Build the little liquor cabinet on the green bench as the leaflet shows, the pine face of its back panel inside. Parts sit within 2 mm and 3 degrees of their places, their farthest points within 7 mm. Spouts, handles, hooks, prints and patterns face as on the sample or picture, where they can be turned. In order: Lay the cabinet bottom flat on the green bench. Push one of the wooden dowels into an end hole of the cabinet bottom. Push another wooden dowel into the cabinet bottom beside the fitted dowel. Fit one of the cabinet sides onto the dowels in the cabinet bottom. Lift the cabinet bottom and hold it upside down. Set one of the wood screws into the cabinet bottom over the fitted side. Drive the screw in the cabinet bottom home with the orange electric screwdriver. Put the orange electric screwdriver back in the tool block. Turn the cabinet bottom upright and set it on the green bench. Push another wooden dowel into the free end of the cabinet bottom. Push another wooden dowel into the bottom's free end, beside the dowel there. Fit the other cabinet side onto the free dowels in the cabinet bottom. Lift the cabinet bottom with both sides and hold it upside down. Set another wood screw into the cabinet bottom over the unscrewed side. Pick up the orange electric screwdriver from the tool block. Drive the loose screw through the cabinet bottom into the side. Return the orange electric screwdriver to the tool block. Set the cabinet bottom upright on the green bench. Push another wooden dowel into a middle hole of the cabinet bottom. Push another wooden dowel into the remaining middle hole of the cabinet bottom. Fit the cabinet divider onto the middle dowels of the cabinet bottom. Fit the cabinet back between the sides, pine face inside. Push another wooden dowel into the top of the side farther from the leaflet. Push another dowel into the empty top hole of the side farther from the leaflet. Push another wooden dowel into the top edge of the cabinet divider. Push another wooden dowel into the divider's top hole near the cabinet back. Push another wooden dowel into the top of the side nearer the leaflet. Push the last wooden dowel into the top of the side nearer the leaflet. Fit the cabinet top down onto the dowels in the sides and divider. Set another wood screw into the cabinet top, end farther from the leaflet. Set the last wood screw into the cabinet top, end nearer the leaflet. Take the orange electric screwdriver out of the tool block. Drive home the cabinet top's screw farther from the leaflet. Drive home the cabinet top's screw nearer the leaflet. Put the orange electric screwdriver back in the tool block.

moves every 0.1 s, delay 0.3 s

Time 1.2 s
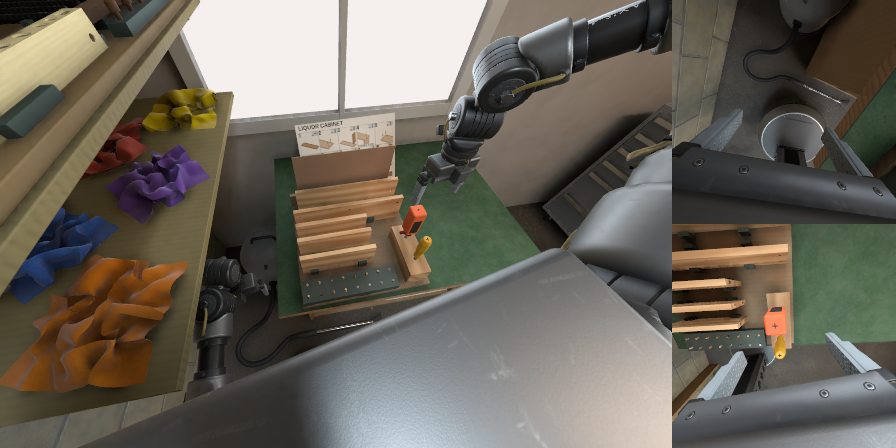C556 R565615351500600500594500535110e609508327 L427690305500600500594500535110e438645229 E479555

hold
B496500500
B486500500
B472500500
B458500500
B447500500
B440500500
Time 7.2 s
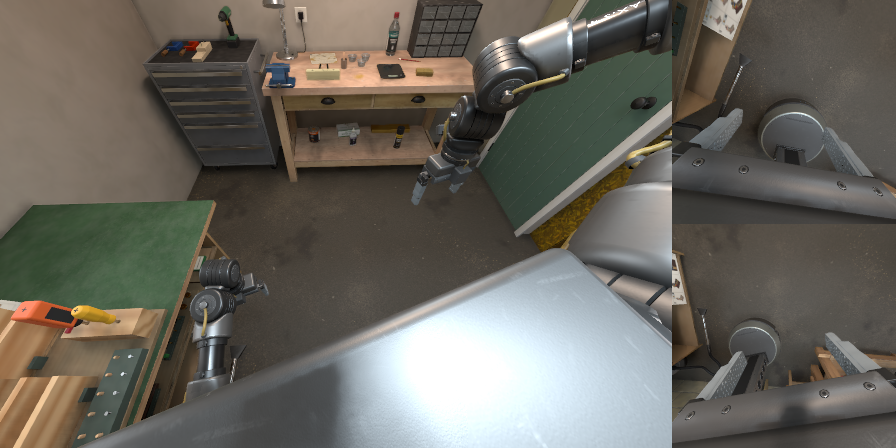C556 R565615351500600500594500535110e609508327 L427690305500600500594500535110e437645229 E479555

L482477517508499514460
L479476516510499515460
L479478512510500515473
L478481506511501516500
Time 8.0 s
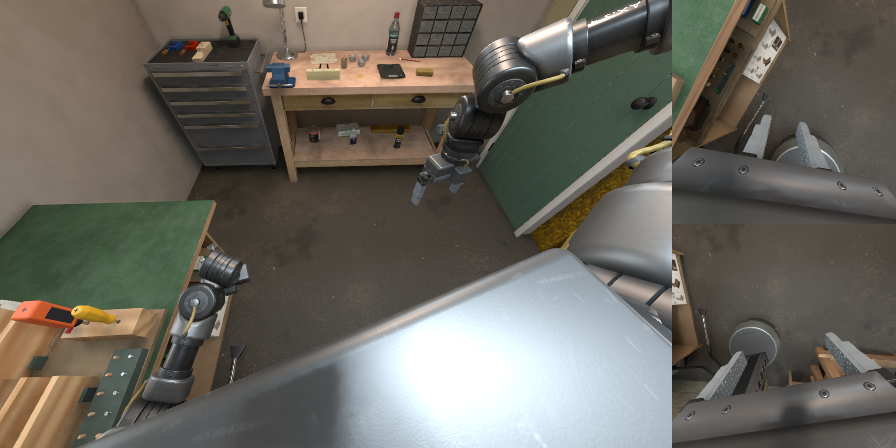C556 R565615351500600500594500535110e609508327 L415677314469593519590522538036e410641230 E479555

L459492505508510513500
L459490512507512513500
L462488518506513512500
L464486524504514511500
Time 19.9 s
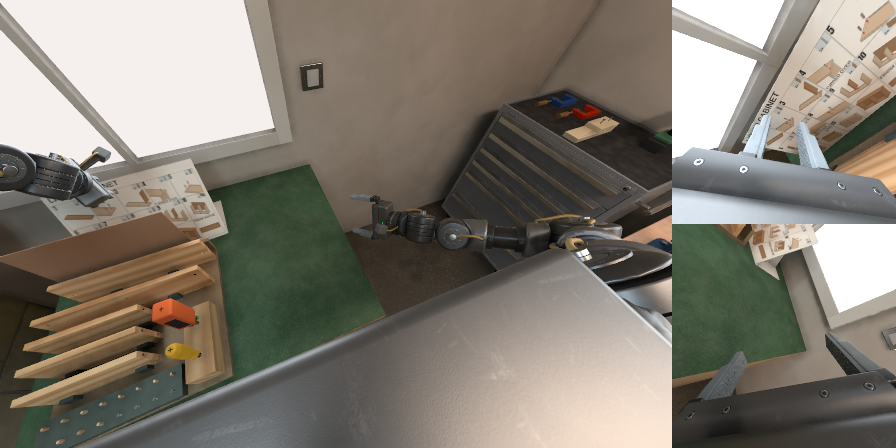C556 R513648362420535549489412546110e624601306 L337614360455570556554571455036e356547262 E479555

B500500500 E508500
E530500
E563500
E598501
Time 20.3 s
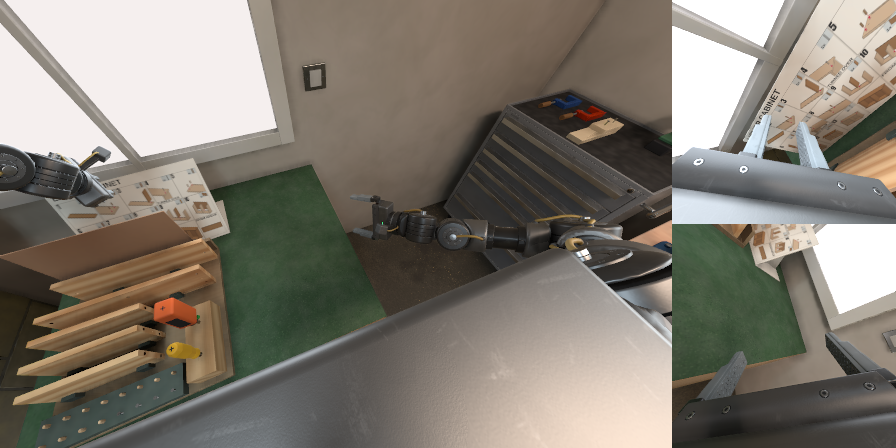C556 R513648362420535549489412546110e624601307 L337614360455570556554571455036e355547262 E479555

E625501
E639501
E637501
E621500
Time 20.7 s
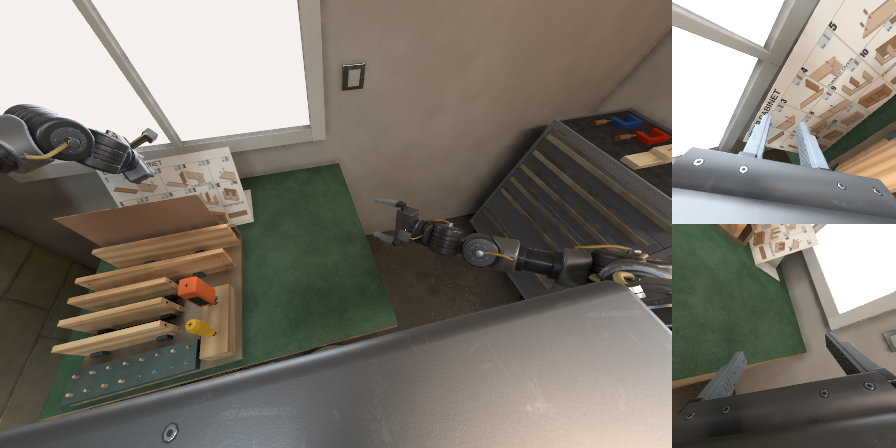C556 R539648357432535564498412547110e636601280 L366614390467570564544571445036e364547290 E491555

E590500
E554500
hold
hold
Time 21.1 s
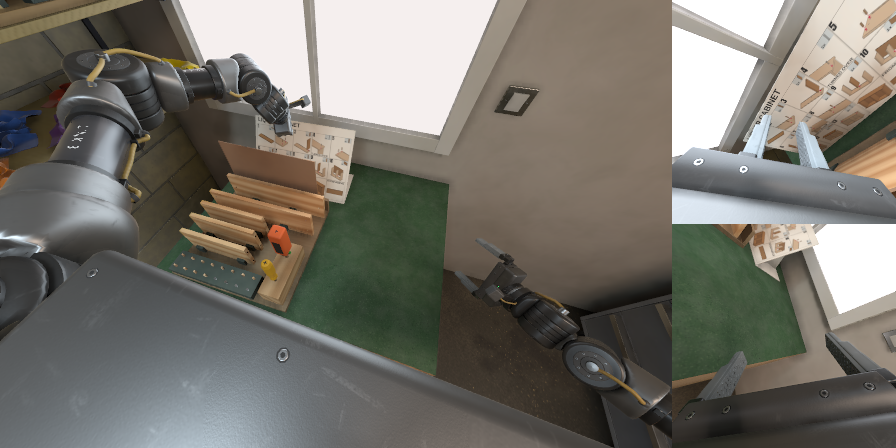C556 R599648316476535591524412541110e641601200 L471614437506570571508571430036e416547353 E523555

hold
hold
hold
hold
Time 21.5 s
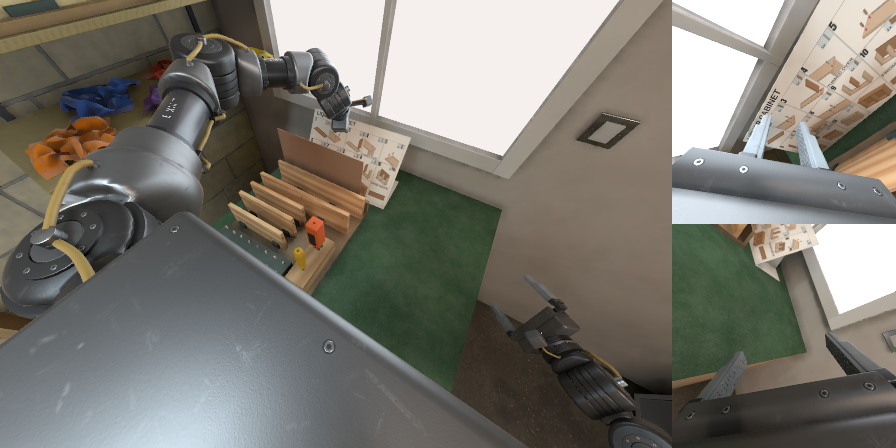C556 R613648296494535593531412535110e633601174 L509614438519570569495571430036e440547367 E534555

L496492495498501503500
L491484488496502506500
L484477479494504509500
L476478470491505512500
L469486464490505514500
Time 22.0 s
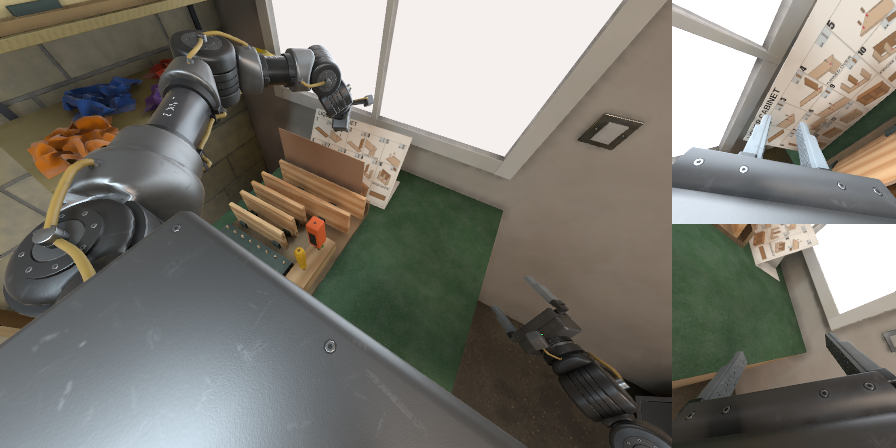C556 R613648296494535593531412535110e632601173 L509612437518571568492570429036e441546367 E534555

L464498460490505515500e487482496
L463514461490504515500e489485496
L464525464490504514500e492485496
L466535467489504514500e497493498
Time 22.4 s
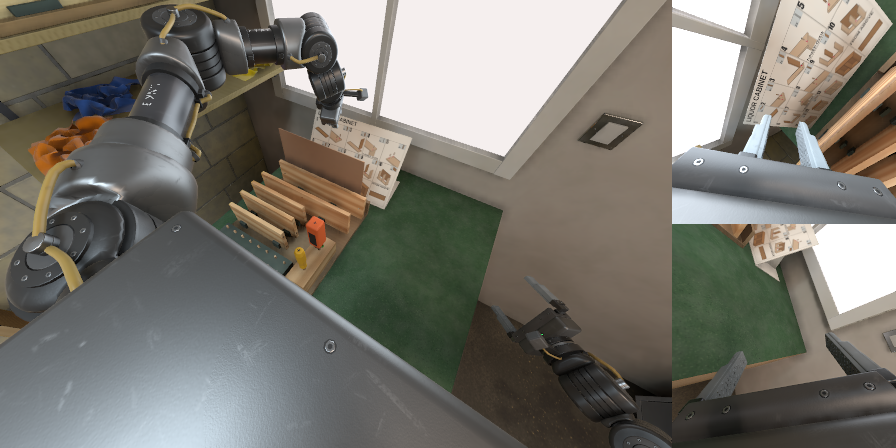C556 R613648296494535593531412535110e633601174 L498605425510581558476558423036e436538366 E534555

L468540470489503514500e501504501
L470544474490503514500e504513503
L472546477490503514500
L474548480489503514500
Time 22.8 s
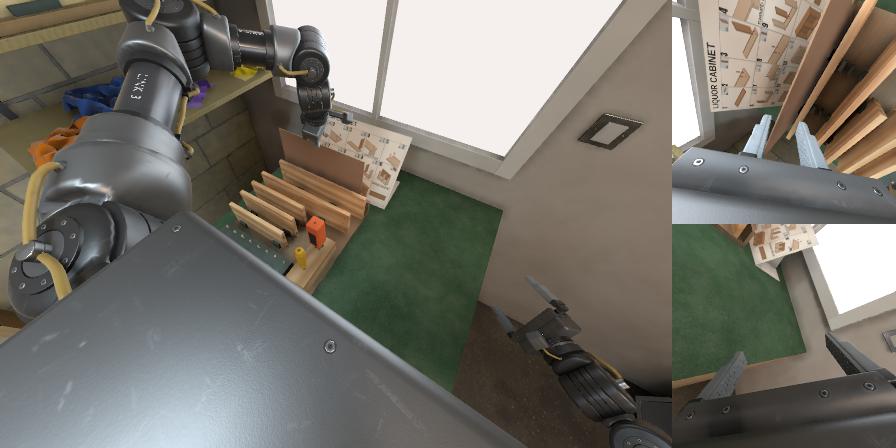C556 R613648296494535593531412535110e633601174 L484616411496589546461541418036e432533364 E534555

L476548483489503514500
L478547485490503514500
L483542489491502513500
L488533492493502510500
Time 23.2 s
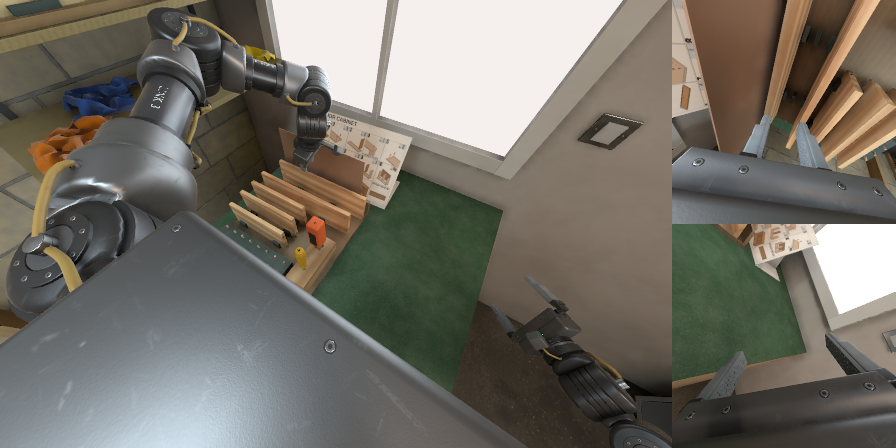C556 R613648296494535593531412535110e633601174 L473635401480592533452520415036e435540366 E534555

L492522495495501507500
L496510497
hold
L499500499
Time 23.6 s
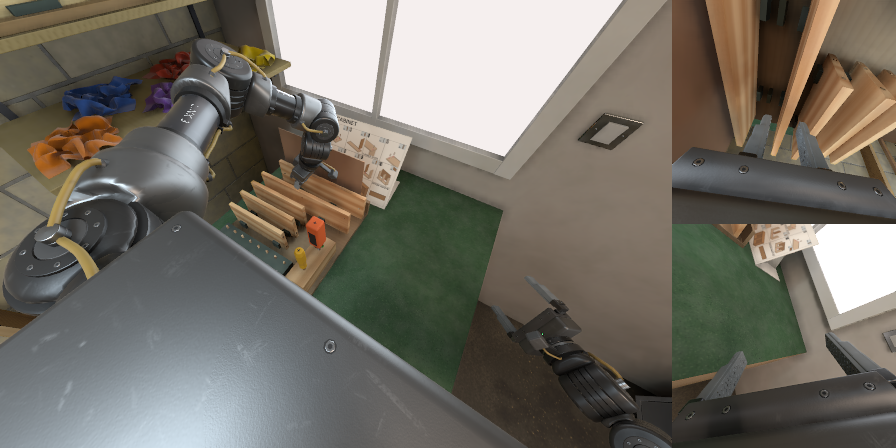C556 R613648296494535593531412535110e632601174 L466651397466591524447502415036e444551367 E534555

hold
hold
L501508500
L501516499e507508500
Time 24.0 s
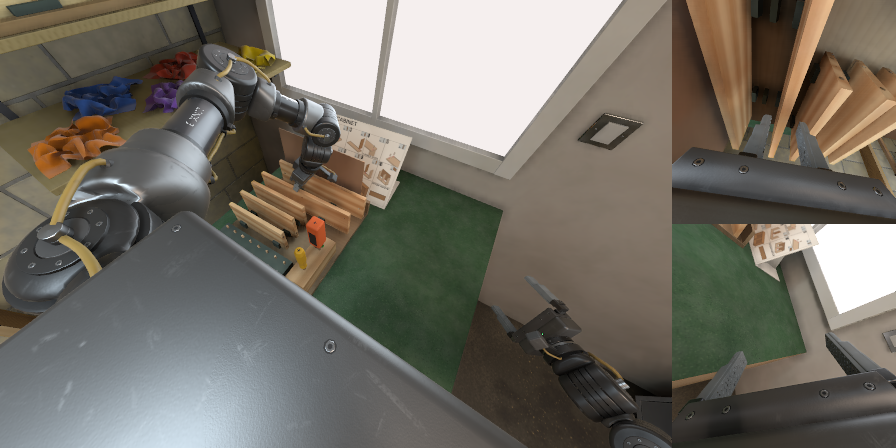C556 R613648296494535593531412535110e633601174 L466652397464591522447500415036e445553367 E534555

L500522499
L499524500
L499527500
L500526500500501500500
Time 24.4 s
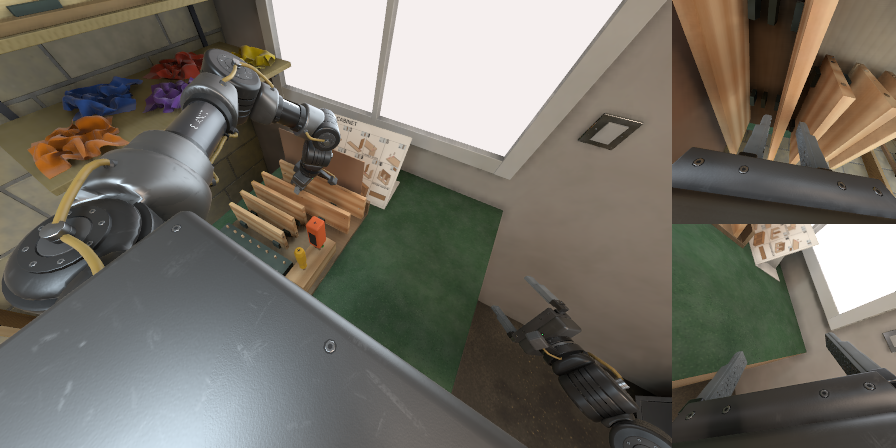C556 R613648296494535593531412535110e633601174 L466657397464591522447500415036e446555367 E534555

L500523500
L500518500500500500500
L500510499
hold
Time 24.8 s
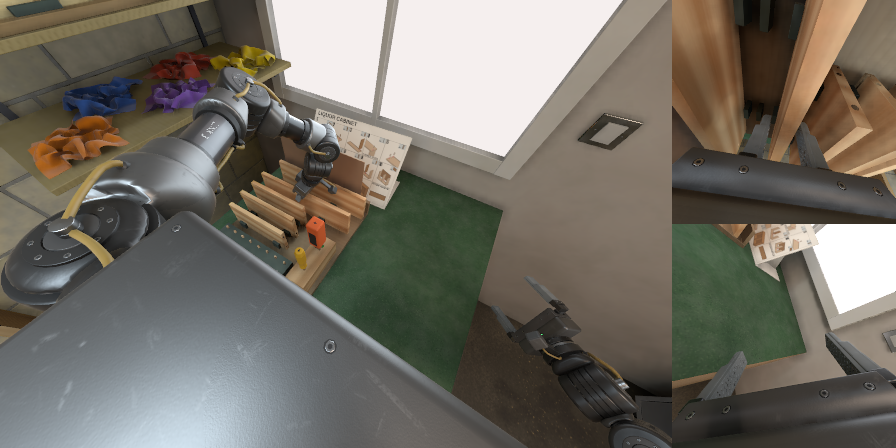C556 R613648296494535593531412535110e633601174 L466667396464591522446500416036e449562367 E534555

hold
L500500500500500500464
hold
hold
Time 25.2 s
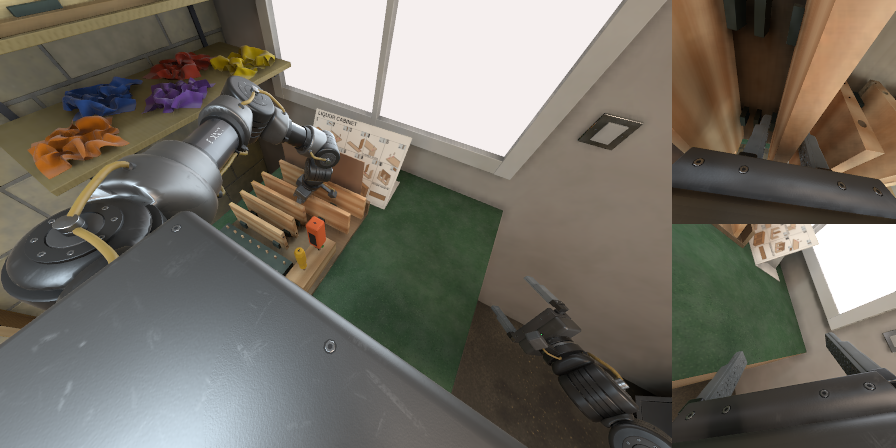C556 R613648296494535593531412535110e632601174 L466671396464591522447500415036e450565366 E534555

hold
hold
hold
L500499500
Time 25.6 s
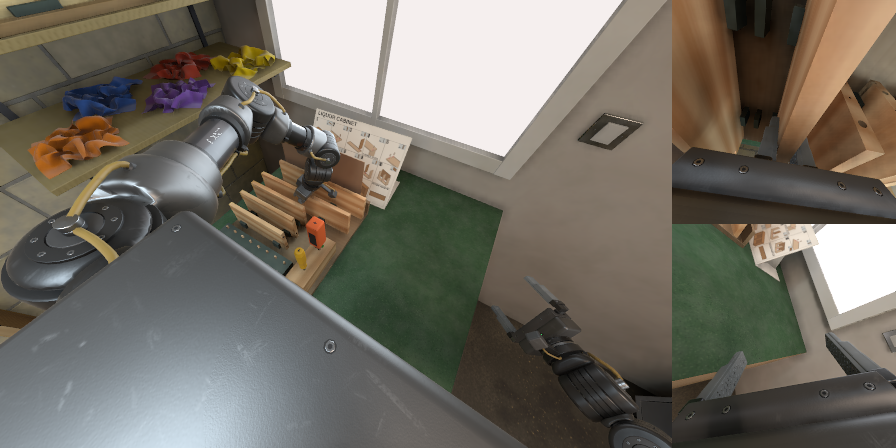C556 R613648296494535593531412535110e632601174 L466671396464591522447500415015e451565366 E534555

L500495500
L500490500
L500486500
L500486499
L500485499
L500485499
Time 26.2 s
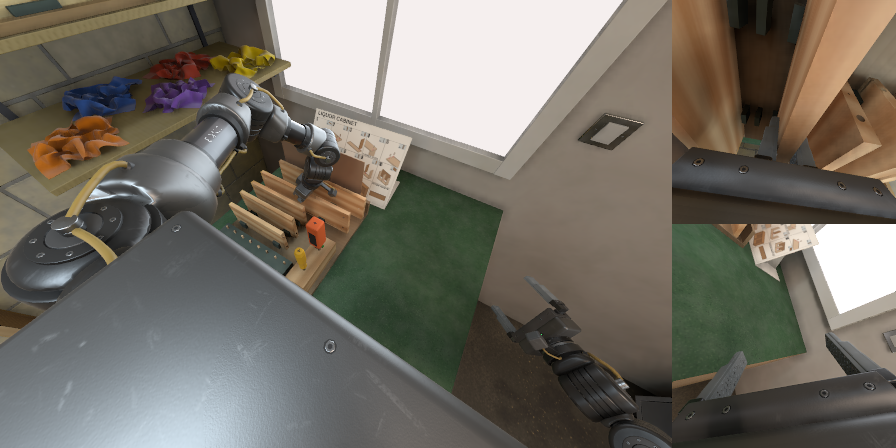C556 R613648296494535593531412535110e632601173 L466669396464591522447499415015e450564366 E534555

L500484500
L500482500
L501472500e495479501
L501461500e494472502
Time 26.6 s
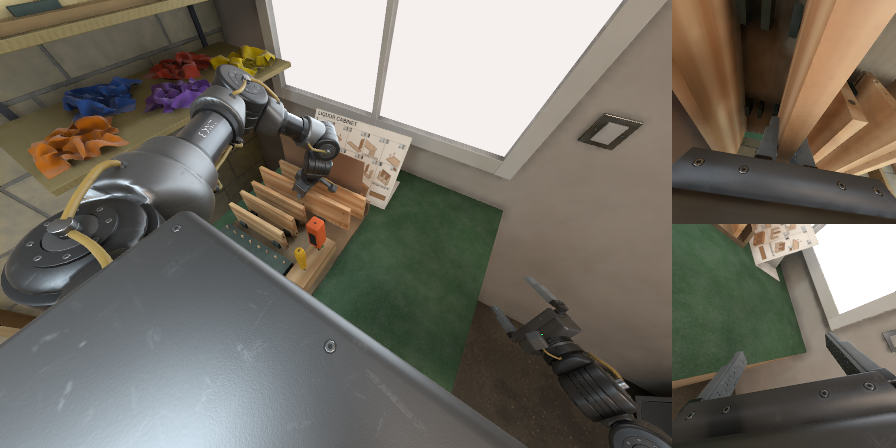C556 R613648296494535593531412535110e632601174 L466663396464591522447500415015e448561367 E534555

L501453499499498499500e489469500
L500449498499495497500e486463498
L502444499499491494500e486456496
L502442498498489493500e486451493
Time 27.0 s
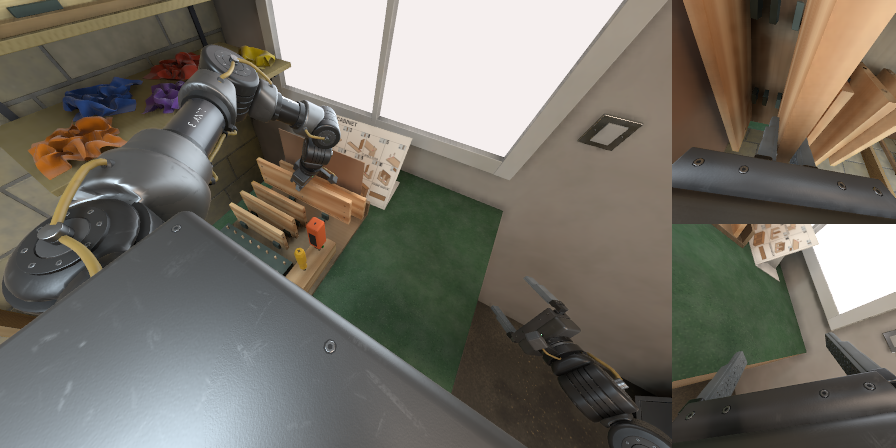C556 R613648296494535593531412535110e632601173 L466651396464591522447500415015e446553367 E534555

L504441496497487492500e489452491
L506441494497487492500e490453488
L509441491497487493500e494454486
L513442487497487493500e496457485
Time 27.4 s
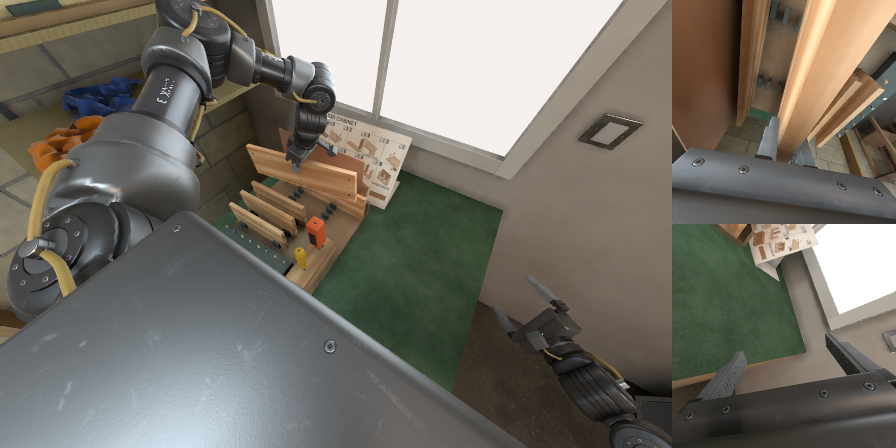C556 R614648296494535593531412535110e633601173 L466629396470594516458502409015e440536365 E534555

L519445482496486493500e501459484
L525450476496486493500e504464485
L531458471496486493500e509467485
L537464466495486494500e510473487
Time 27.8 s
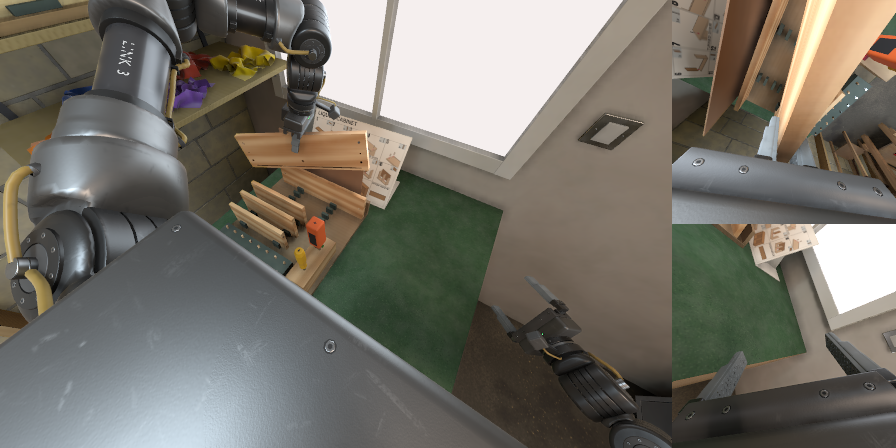C556 R613648296494535593531412535110e633601173 L470605391478597506476501403015e437518360 E534555

L541472462495486494500e512483491
L543479459495487494500
L544486458494487494500
L544491458494487495500
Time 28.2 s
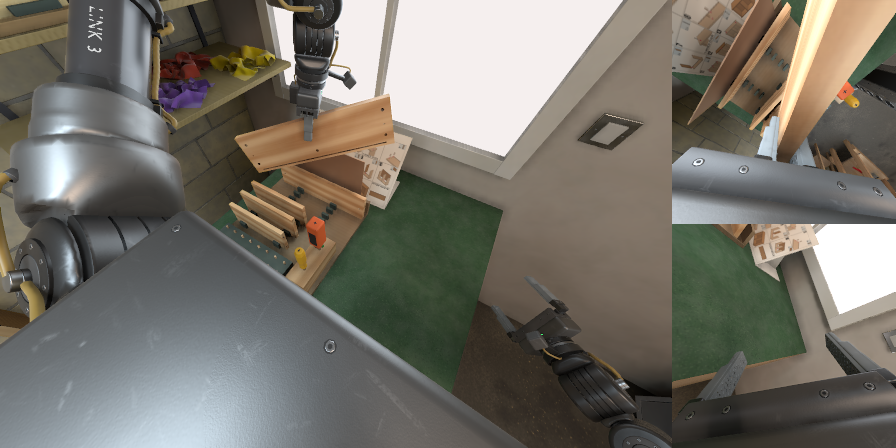C556 R613648296494535593531412535110e633601174 L483589379487599496497496400015e439504354 E534555

L545496458493487495500
L546499457493487495500
L547502456493486495500
L545506457493487496500e521513507
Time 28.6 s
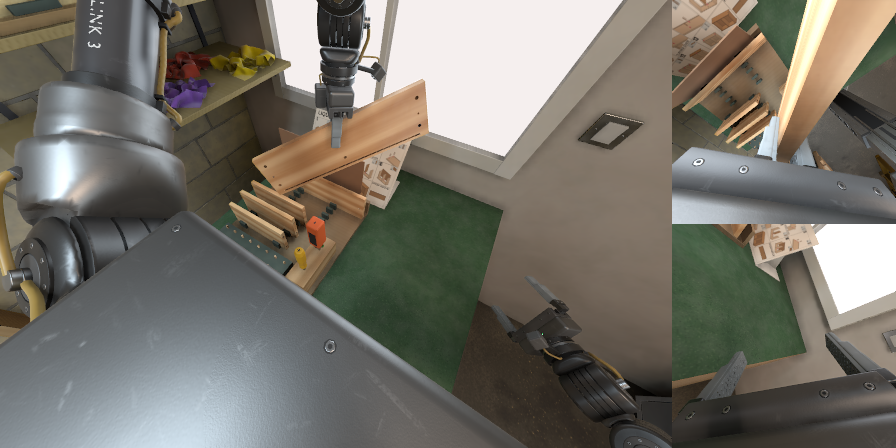C556 R613647296494535593531412535110e633601174 L501584363495599488515489402015e444502354 E534555

L545512457492487496500e524516507
L543516459492487496500e525520508
L542522460492487496500e526526509
L540528462491487496500e526530509
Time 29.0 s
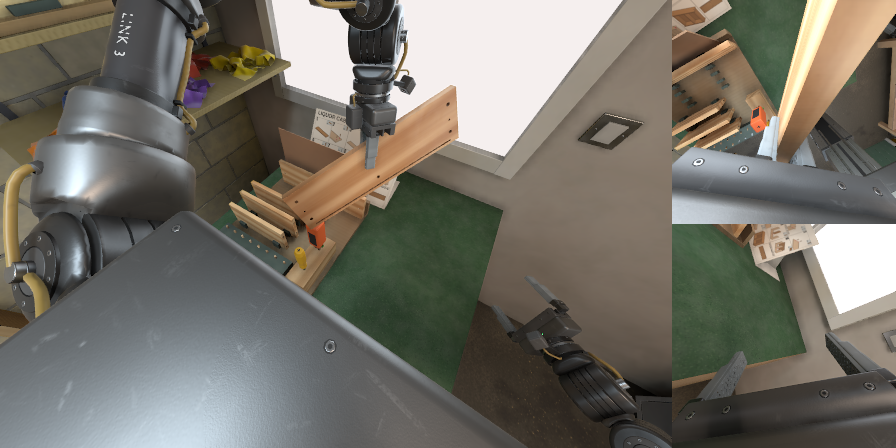C556 R613648296494535593531412535110e633601174 L519586345504598478533478408015e452507356 E534555

L536536466490487497500
L531541470490487498500
L526548475490487498500
L521552480491487498500
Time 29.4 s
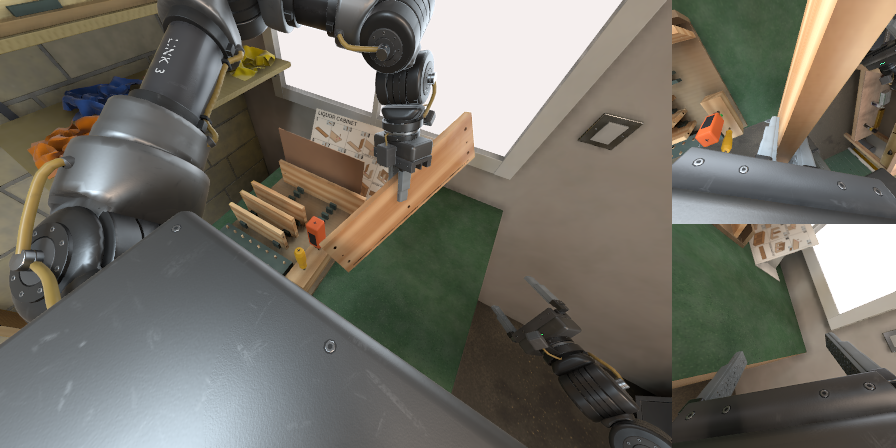C556 R613648296494535593531412535110e632601174 L535596330513594469548467419015e463516359 E534555

L515555485490487498500e506551507
L511555489490488498500
L508557492489488499500
L507558494489488499500
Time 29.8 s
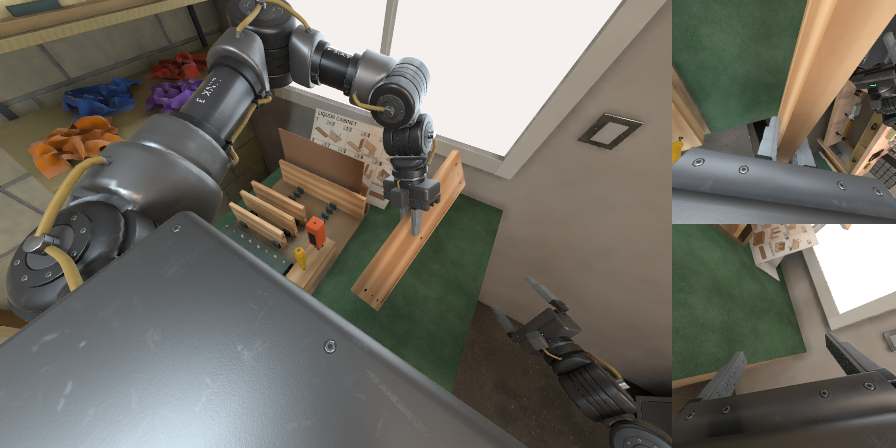C556 R613648296494535593531412535110e632601174 L545616320522589460561456434015e471535363 E534555

L505558495489488500500e494553498
L503557497490488500500e494550495
L502556498490488500500e493548493
L501553498490489500500e494545491
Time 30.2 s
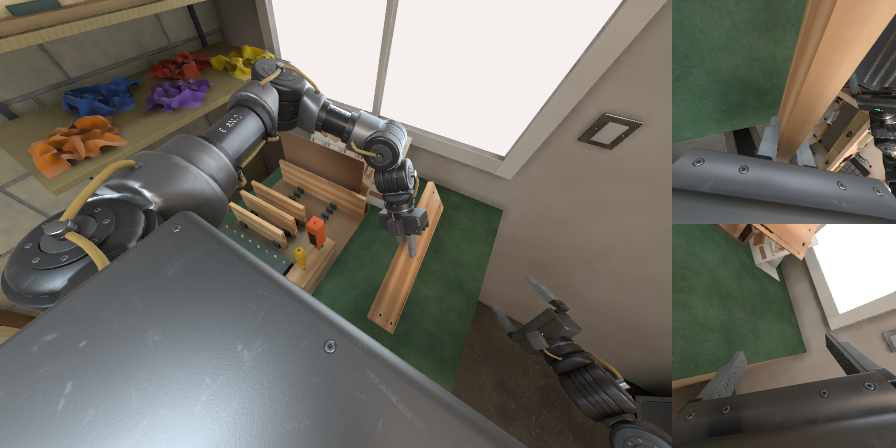C556 R613648296494535593531412535110e632601174 L548639317529582451570447453015e471556364 E534555

L501541498492492500500
L501527499495495500500
L501513500
L500504499499499499500
